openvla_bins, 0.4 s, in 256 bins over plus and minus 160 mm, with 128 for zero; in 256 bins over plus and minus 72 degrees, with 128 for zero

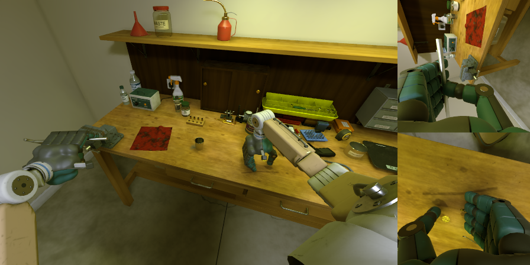R 295 149 856, 11 76 64, -99 2 14, 58, tips 0 -72 180, 43 12 182, 14 12 182, -14 13 182, -43 13 182. L -427 64 613, -6 -23 97, 3 97 23, 0, tips 0 -29 148, 43 -48 185, 14 -48 185, -14 -48 185, -43 -48 185. Camera 694, 0 -76 -65

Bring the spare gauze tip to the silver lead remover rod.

128 129 126 128 131 131 103 128 128 128 128 127 129 128 127 129 128 127 129 128 127 129 128 128 128 128 128 128 0 128 128 128 128 128 128 128 128 128 128 128 128 128 128 128
